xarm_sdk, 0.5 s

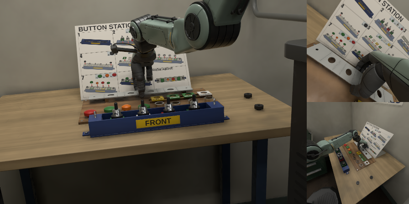R 776 169 23, 0 0 -100, 100 -9 0, 52, tips 20 21 148, 31 92 150, 8 92 150, -13 49 71. Base. Camera -371 326 331, 94 -16 -29, -19 -98 -7
arm.set_servo_cartesian([775.8, 168.7, 23.1, 179.9, -0.1, 85.1])
arm.set_gripper_position(385)
arm.move_thumb(19.7, 21.0, 148.5)
arm.move_index(30.8, 92.3, 149.8)
arm.move_middle(8.2, 92.4, 149.6)
arm.move_ring(-13.4, 49.1, 71.4)
base.move(0.0, 0.0, 0.0)

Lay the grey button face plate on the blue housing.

arm.set_servo_cartesian([769.4, 168.8, 38.7, 179.9, -0.1, 85.1])
arm.set_gripper_position(277)
arm.move_thumb(21.5, 46.2, 143.4)
arm.move_index(29.5, 78.8, 147.6)
arm.move_middle(7.9, 79.8, 146.6)
arm.move_ring(-13.4, 51.2, 67.7)
base.move(-0.3, 0.0, 0.0)
